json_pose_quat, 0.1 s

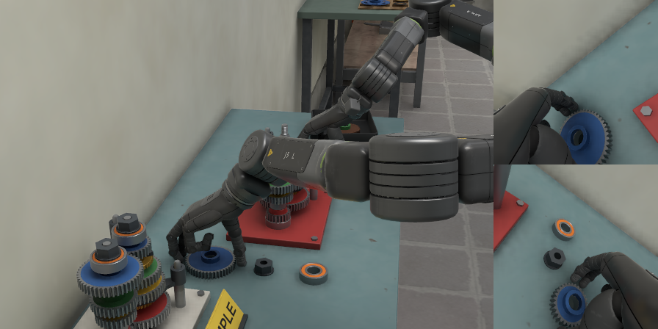R 478 -201 836, 0 -1 -100, 99 -17 0, 62, tips 15 9 125, 24 85 126, 6 86 126, -10 40 66, -21 39 59. L 611 210 837, 0 0 -100, -100 0 0, 91, tips 15 6 124, 24 -100 125, 6 -100 125, -10 -40 66, -21 -39 60. Base. Camera 326 1105 1435, 22 -88 -42, -97 -23 -2
{"right": {"position": [0.478, -0.201, 0.836], "rotation": [0.001, 0.764, 0.645, -0.002], "gripper": 0.062, "thumb": [0.015, 0.009, 0.125], "index": [0.024, 0.085, 0.126], "middle": [0.006, 0.086, 0.126], "ring": [-0.010, 0.040, 0.066], "little": [-0.021, 0.039, 0.059]}, "left": {"position": [0.611, 0.210, 0.837], "rotation": [0.001, -0.708, 0.706, 0.002], "gripper": 0.091, "thumb": [0.015, 0.006, 0.124], "index": [0.024, -0.100, 0.125], "middle": [0.006, -0.100, 0.125], "ring": [-0.010, -0.040, 0.066], "little": [-0.021, -0.039, 0.060]}, "base": [0.000, 0.000, 0.000]}

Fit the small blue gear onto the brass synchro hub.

{"right": {"position": [0.478, -0.201, 0.837], "rotation": [0.002, 0.764, 0.645, -0.002], "little": [-0.022, 0.039, 0.059]}, "left": {"position": [0.612, 0.209, 0.837], "gripper": 0.085, "thumb": [0.015, 0.001, 0.124], "index": [0.023, -0.094, 0.125], "middle": [0.006, -0.095, 0.125]}}
